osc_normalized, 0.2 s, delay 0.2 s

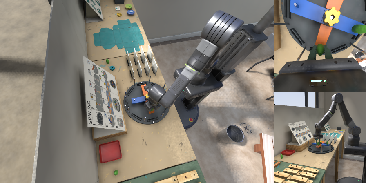R 484 140 94, 0 0 -100, -95 -31 0, 25. Base. Camera 692 405 917, -17 -45 -88, -95 31 2

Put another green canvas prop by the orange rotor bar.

[-0.003, 0.005, -0.026, 0.000, 0.000, 0.000, 0.76, 0.000, 0.000, 0.000]
